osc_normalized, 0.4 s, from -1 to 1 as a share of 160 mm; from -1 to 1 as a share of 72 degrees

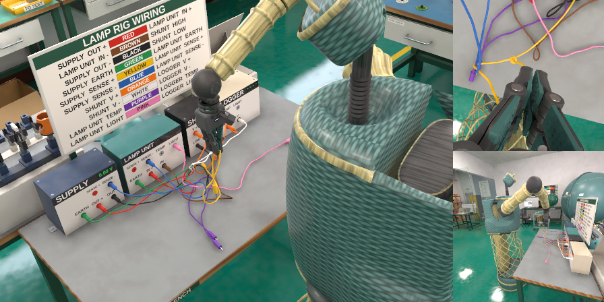R 560 -113 1022, 0 0 -100, -20 -98 0, 3. Base. Camera -321 911 2064, 50 -61 -62, -81 -58 -8

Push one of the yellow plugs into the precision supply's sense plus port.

[0.000, 0.000, 0.000, 0.000, 0.000, 0.000, 1.00, 0.000, 0.000, 0.000]
